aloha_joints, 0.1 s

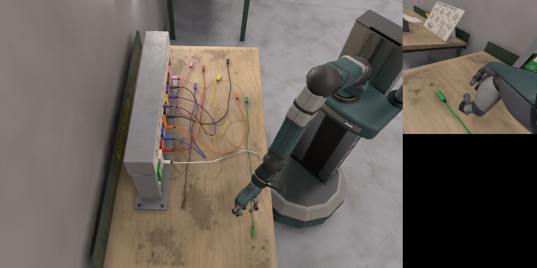R joints -3 52 110 -29 32, 653 57 65, 23 33 -92, 92 -38 9, 15, tips 17 26 106, 17 68 108, 6 44 74. Torso joints 703. Base. Camera 1082 281 1340, -36 -40 -84, -74 67 0
[-0.045, 0.912, 1.913, -0.511, 0.557, 0.16, 0.017, 0.026, 0.106, 0.017, 0.068, 0.108, 0.006, 0.044, 0.074, 0.703, 0.000, 0.000, 0.000]

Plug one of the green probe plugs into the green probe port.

[-0.096, 0.948, 1.937, -0.611, 0.739, 0.16, 0.017, 0.026, 0.106, 0.017, 0.068, 0.108, 0.006, 0.044, 0.074, 0.703, 0.000, 0.000, 0.000]
